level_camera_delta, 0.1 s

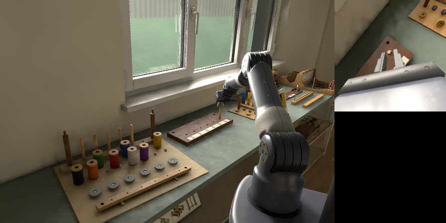R 327 521 1375, -7 77 64, 99 0 10, 22. Base. Camera 649, 0 38 92, 100 -1 0

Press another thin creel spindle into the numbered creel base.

R492476476499499500500 B500500500
